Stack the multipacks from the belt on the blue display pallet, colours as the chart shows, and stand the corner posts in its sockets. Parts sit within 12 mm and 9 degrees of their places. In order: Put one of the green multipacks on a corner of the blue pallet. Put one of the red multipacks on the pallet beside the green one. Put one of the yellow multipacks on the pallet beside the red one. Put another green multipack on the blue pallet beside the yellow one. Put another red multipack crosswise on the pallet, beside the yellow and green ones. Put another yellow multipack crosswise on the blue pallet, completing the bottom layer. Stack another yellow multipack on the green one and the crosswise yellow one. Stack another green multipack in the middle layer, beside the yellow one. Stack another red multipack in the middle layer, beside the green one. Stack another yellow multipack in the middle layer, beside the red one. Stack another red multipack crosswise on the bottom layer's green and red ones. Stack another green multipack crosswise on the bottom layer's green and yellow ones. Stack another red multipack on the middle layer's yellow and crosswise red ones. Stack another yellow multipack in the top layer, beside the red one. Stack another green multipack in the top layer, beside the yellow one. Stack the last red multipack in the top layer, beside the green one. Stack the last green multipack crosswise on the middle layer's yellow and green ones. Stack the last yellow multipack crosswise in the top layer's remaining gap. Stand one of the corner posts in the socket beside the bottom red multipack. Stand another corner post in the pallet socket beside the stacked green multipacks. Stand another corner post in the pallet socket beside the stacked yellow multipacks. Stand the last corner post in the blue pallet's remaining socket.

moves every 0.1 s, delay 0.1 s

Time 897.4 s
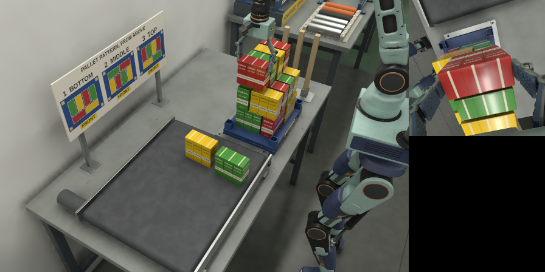C543 R550695551501600500414501551113e625590520

R501507502
R501504500500500500510
hold
R500501500
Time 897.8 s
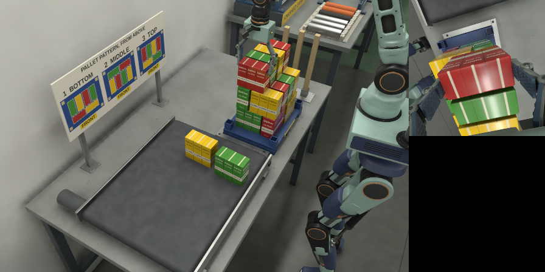C543 R551698552500600500414500551115e624590522

R500501500
R500499500
R501488500
R500477498
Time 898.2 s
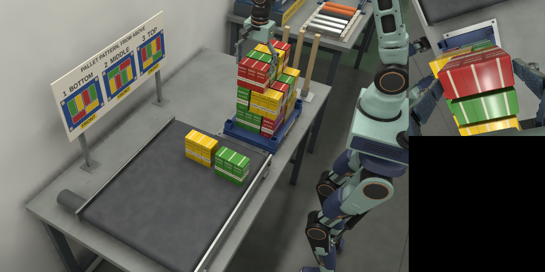C543 R551697552501600499414501551124e624590522

R498474492
R495479483
R489495467
R485512451500501500500
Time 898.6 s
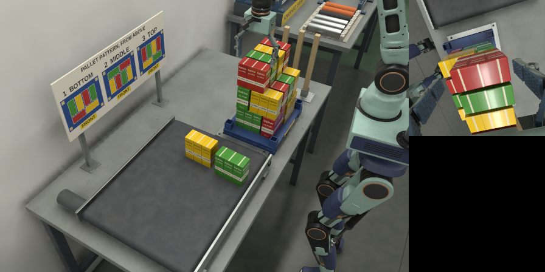C543 R549687547500600499414500551124e627589519

R483524445
R484529446500501500500
R484532446500502500500
R484532447e477509485
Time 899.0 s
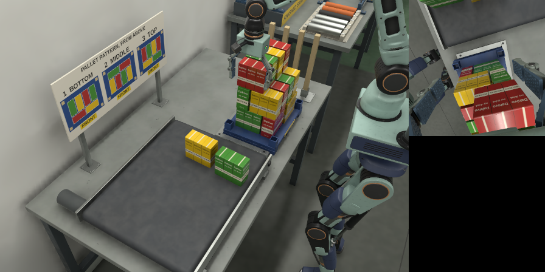C543 R543698524501600500415501552124e622590515

R484533447500501500500
R485533448
R485534450499501501500
R484535449499501501500
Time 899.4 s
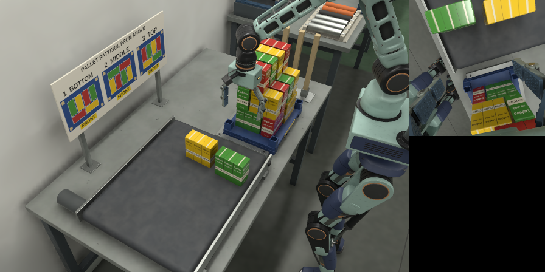C543 R536713501501600501416501554124e611595508

R485536449500501501500
R486535452500501501500
R489529464
R492522476500501501500
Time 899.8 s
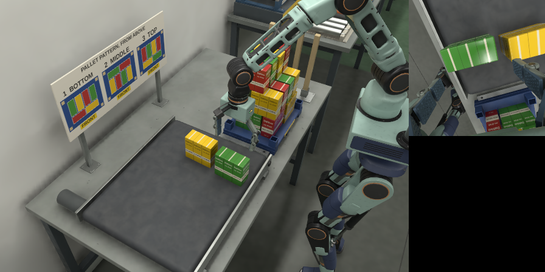C543 R530728479501600501417501555124e599604499

R497511489
hold
hold
R499500501499500500500
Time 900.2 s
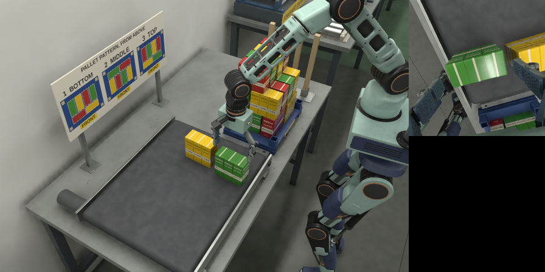C543 R529732475500600501417500556124e595608495

hold
R500500500
R501501500
R501508500
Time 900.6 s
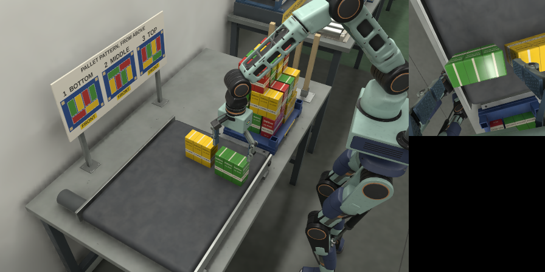C543 R529732475500600500417500556124e595608496

R501517501
R500522501
R500521500
R500515500
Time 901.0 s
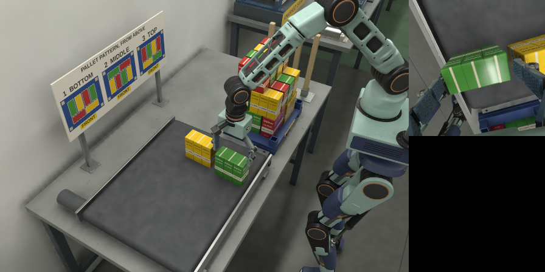C543 R529740475501600500417500556124e592611495

R500507500499500501476
hold
R500500500500500500500
hold
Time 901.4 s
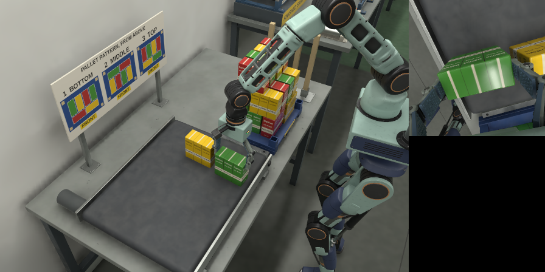C543 R529743475500600499417500556114e590613495

R500500501e501500495
Re504499486
Re505500477
Re506502473
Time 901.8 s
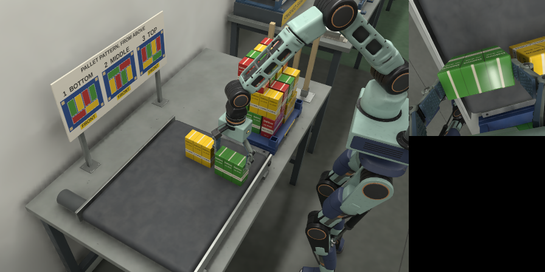C543 R529743475500600499417500556113e591613493

Re507503471
Re507505471
Re507506471
Re507508470
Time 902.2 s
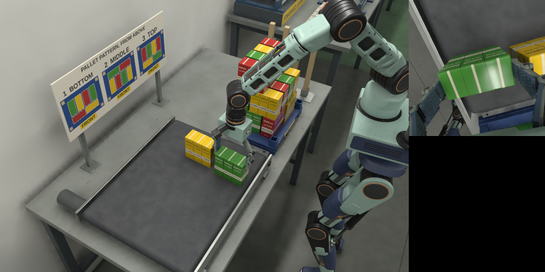C543 R529743475500600499417501556113e594614481

Re507510469
Re507512469
R500500499e507514469
Re507517469
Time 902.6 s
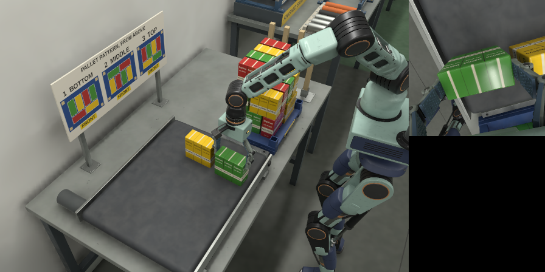C543 R529743475500600499417501556113e597618468

Re508520468
Re507523469
R499493500e508517476
R499482500e509502489
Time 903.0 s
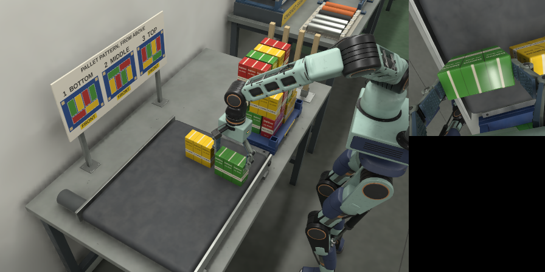C543 R529743475501600499417501556113e600626455

R500464501e512486500
R501448501500501501500e517476505
R502437502500506501500e520473507
R505436504500512500500e520475507
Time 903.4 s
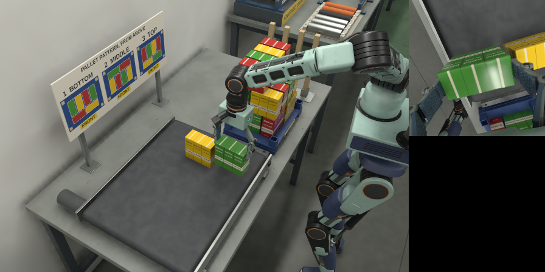C543 R529726475500600500418500558113e605622453

R510438509500516500500e521476507
R516441514500517500500e522476509
R522444520500517500500e524475511
R527450526499517499500e525476512
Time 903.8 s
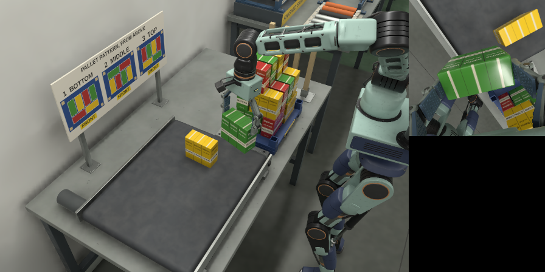C543 R534699480500600500434500575113e615611456

R531456531499518499500
R534459536500518500500
R536464539501517500500e526481513
R537469542500517499500e522486511
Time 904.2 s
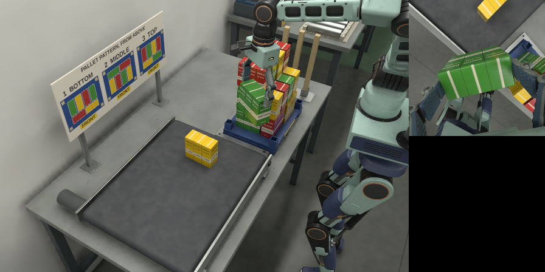C543 R548681494499600500456500590113e627600462

R536473544500518499500
R535476546500518499500e513492508
R535479548501517499500e505498501
R535481550501517499500e500499502
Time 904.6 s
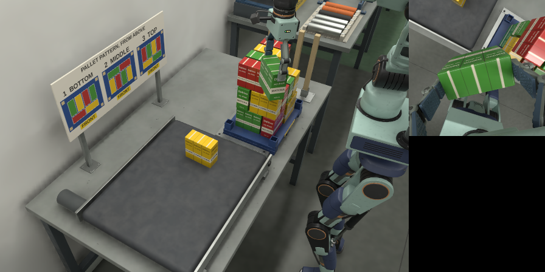C543 R563670513499600499481501598113e637595466

R534483550501517499500
R533485552501518499500
R531488554501518499500
R529492555500517499500
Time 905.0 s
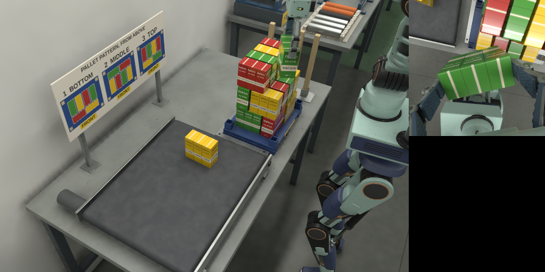C543 R577664535500600499508501600113e636594470

R528496557501517500500
R527501556501517500500
R524512552501517499500e498490537
R518526546501517500500e501490538
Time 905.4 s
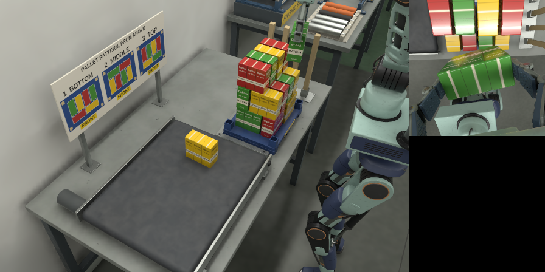C543 R589664559501600499533501594113e633590482

R511539531501514500500e499494529
R505550515501509500500e495498520
R500550504501505500500
R499539500
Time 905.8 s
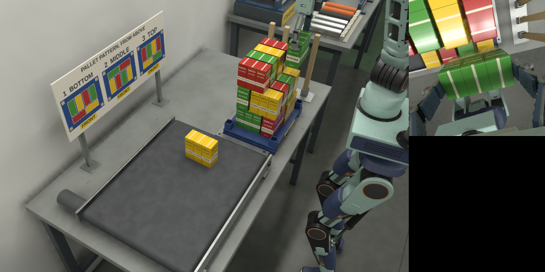C543 R593683571501600499550501587113e632587496

R500523500
hold
hold
R499498500
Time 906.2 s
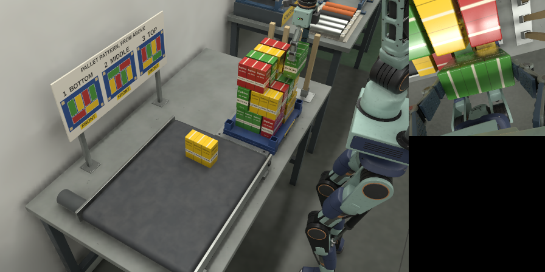C543 R593692571501600499550500586113e629587499

hold
hold
R496503503
R493508505501500501500
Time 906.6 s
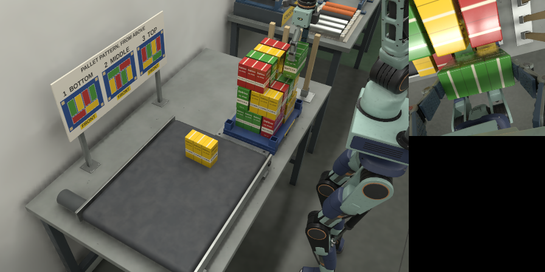C543 R593692571501600499550500586113e629587499

R493512506
R496511503
R499506501
R500504500500500501510
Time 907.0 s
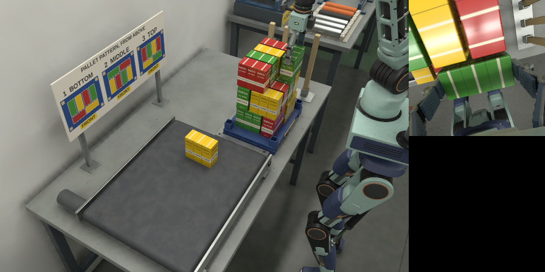C543 R590697573500600500550500586113e625589501

R500501500
R500500500500500500500
hold
R500499499
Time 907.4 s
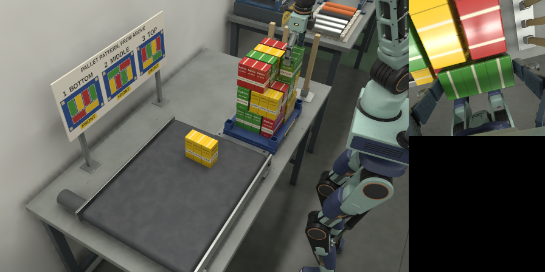C543 R590698573499600500550500586124e624589502

R500490499
R499480500
R491476500
R480478499
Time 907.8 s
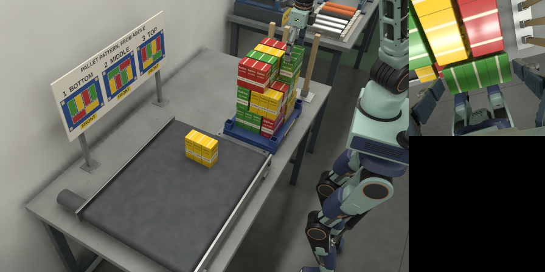C543 R590692573499600500550500586124e627588501

R462482497e476510494
R448487494500501500460e464516493
R442492489500501499460
R442493485500500500460
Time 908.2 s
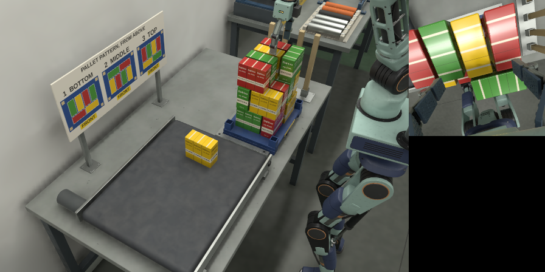C543 R572685570500600500551500586117e619592499

R443494482500500501460
R444495478500500501467
R445497474e474519493
R448498471e476520491
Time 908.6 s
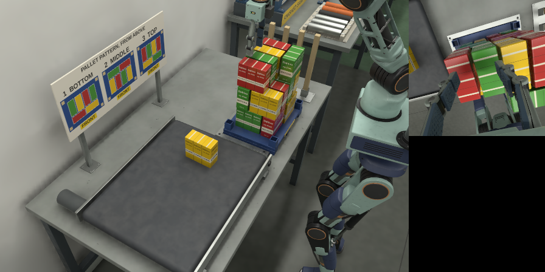C543 R547682562501600501551499586066e606599497

R451500466499501501500e479519491
R454501463
R457503460
R459505456
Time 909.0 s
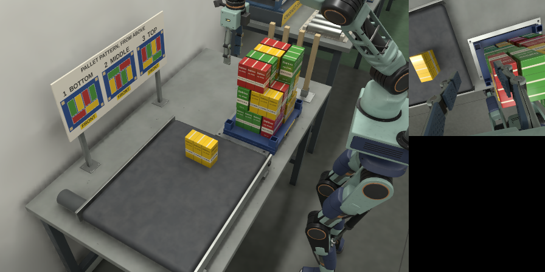C543 R527682546501600500552500585066e596608493

R462509452e487518485
R467513451e488519483
R471518450500501501500e490518482
R475522452e492517483
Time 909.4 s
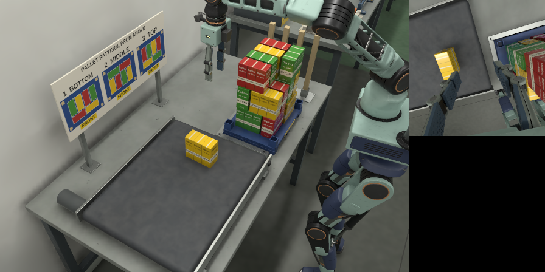C543 R511687526501600500553499585066e589616487

R479529453e492518482
R483536456e493519481
R488542463e494519481
R492548469499501500500
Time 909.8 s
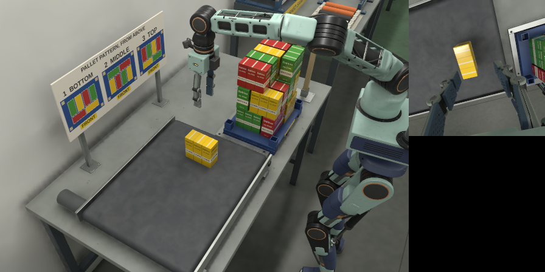C543 R503701505501600501553499585066e586625479

R495553477
R496554485
R498543493
R499529498e496513494
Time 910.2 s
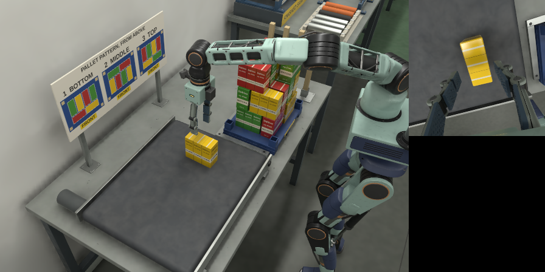C543 R501724497501600500554499584066e582634473

R500514499500500501500
hold
hold
hold
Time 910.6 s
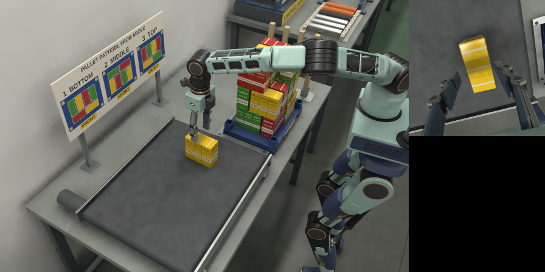C543 R501729496500600500554500584066e581638472

R501509501500501500500
R503518502
R502521502
R501518501
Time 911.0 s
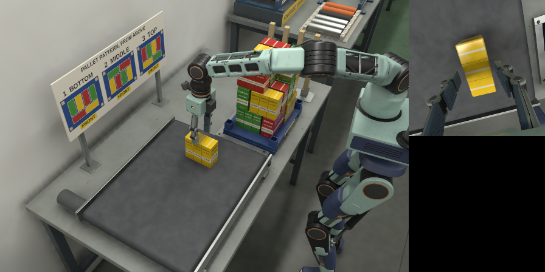C543 R502734497501600500555500584066e581639471

R500512500
R500507500500500500472
R500503500
hold
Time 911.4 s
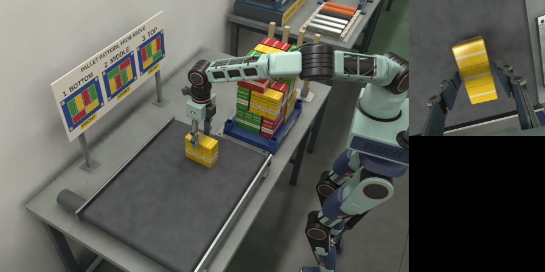C543 R502739497501600500555500584064e580641471

hold
hold
hold
R500498500
R500488500
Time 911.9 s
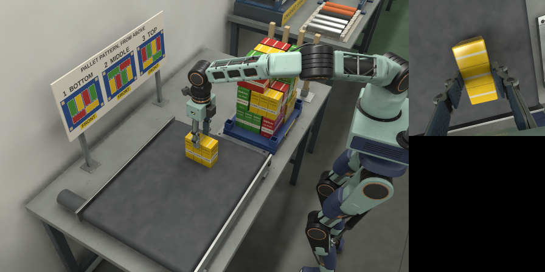C543 R502739497501600500555500584051e580641471

R500474500
R500454500e508482501
R501439500500501500500e510478502
R503433500500508500500
